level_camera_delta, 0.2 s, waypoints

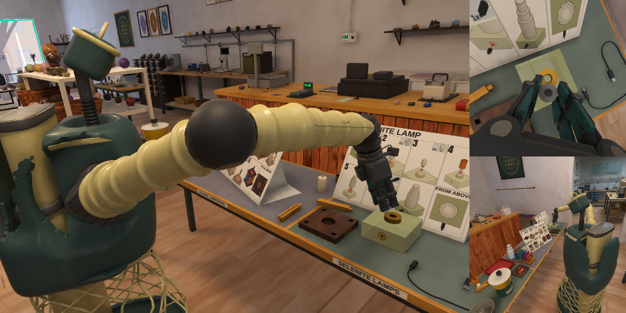R 402 467 807, 35 94 1, 5 -1 -100, 29. Base. Camera 593, -2 35 94, 100 7 0

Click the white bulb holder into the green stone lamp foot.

R507502500500500500471 B500500500
